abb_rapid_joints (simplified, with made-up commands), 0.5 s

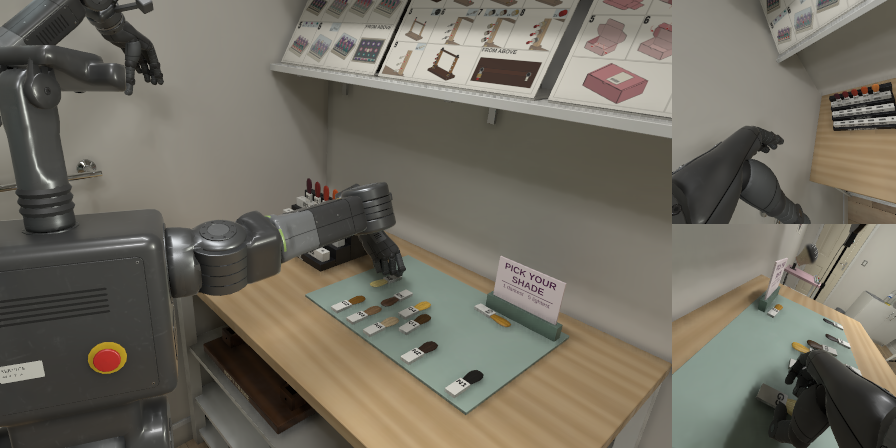R joints 106 72 -121 64 77 -103 161, 354 -687 32, 3 -23 -97, -97 -25 2, 17, tips 17 25 106, 17 69 108, 7 44 74, -10 40 66, -22 39 59. L joints 136 -9 -69 39 89 -90 24, 512 -123 508, 7 -4 -100, -86 50 -8, 96, tips 15 12 123, 21 -106 124, 4 -106 125, -13 -107 122, -28 -104 102. Torso joints 222. Base. Camera -660 -179 650, 87 -30 -39, -31 -95 3
T_ROB_R: MoveAbsJ [106.3,71.5,-121.2,64.2,76.6,-103.0,160.7], v10, fine, tool0;
T_ROB_R: g_MoveTo 16.8;
T_ROB_R: Set_thumb [17.0,24.7,106.4];
T_ROB_R: Set_index [16.9,69.1,107.8];
T_ROB_R: Set_middle [6.5,44.0,73.9];
T_ROB_R: Set_ring [-9.7,40.2,65.7];
T_ROB_R: Set_little [-21.6,38.9,59.5];
T_ROB_L: MoveAbsJ [136.1,-9.0,-69.4,38.6,88.6,-90.0,24.5], v10, fine, tool0;
T_ROB_L: g_MoveTo 96.0;
T_ROB_L: Set_thumb [15.1,12.0,123.1];
T_ROB_L: Set_index [21.1,-105.7,124.2];
T_ROB_L: Set_middle [4.0,-106.2,125.3];
T_ROB_L: Set_ring [-12.5,-106.9,121.5];
T_ROB_L: Set_little [-28.1,-104.4,102.2];
Set_torso [221.7];
Set_base [0.0,0.0,0.0];

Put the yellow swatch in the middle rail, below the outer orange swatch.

T_ROB_R: MoveAbsJ [103.9,71.0,-121.0,63.6,77.3,-101.0,161.3], v30, fine, tool0;
T_ROB_R: Set_thumb [16.9,24.7,106.4];
T_ROB_R: Set_index [16.6,69.2,107.8];
T_ROB_R: Set_middle [6.5,44.0,74.0];
T_ROB_R: Set_ring [-9.8,40.4,65.5];
T_ROB_R: Set_little [-21.0,39.6,58.6];
T_ROB_L: MoveAbsJ [136.1,-9.1,-69.4,38.5,88.6,-90.0,24.4], v10, fine, tool0;
Set_base [0.0,0.1,0.0];
